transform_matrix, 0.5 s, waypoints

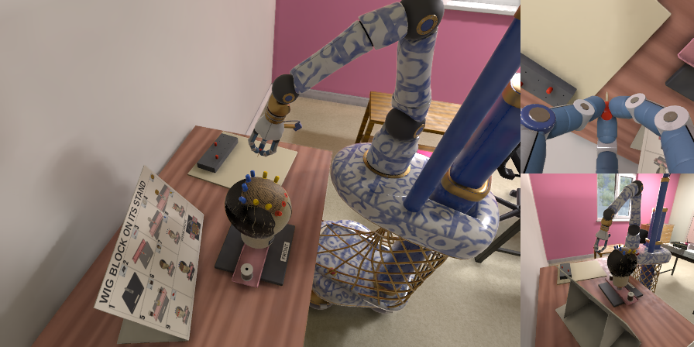R 423 257 212, 29 1 -96, -28 96 -8, 5, tips 0 -11 145, 9 5 145, -9 5 146. Base. Camera 48 861 823, 37 -60 -71, -84 -54 2
matrix: -0.918 -0.275 0.286 0.423 -0.285 0.958 0.007 0.257 -0.277 -0.075 -0.958 0.212; gripper: 0.005; thumb: 0.000 -0.011 0.145; index: 0.009 0.005 0.145; middle: -0.009 0.005 0.146
base: 0.000 0.000 0.000

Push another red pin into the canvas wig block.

matrix: -0.872 -0.278 0.403 0.327 -0.300 0.954 0.007 0.300 -0.386 -0.115 -0.915 0.274; gripper: 0.011; thumb: 0.000 0.008 0.133; index: -0.014 -0.009 0.127; middle: 0.015 -0.008 0.128
base: 0.000 0.000 -0.001
